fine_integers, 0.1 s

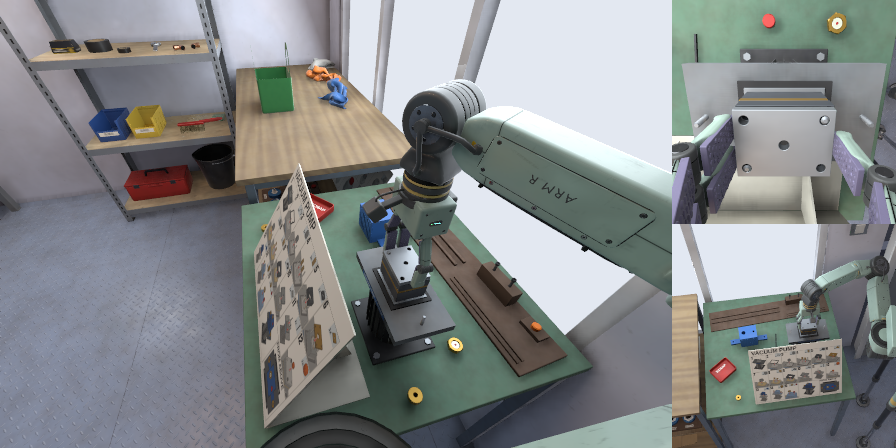R 553 -121 220, 0 0 -100, -97 -25 0, 73. Base. Head 0 42. Camera 240 0 586, 74 0 -67, 0 -100 0
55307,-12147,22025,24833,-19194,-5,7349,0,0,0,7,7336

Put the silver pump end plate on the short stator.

55380,-12219,22027,24840,-19187,0,8568,10,-18,-2,5,7336
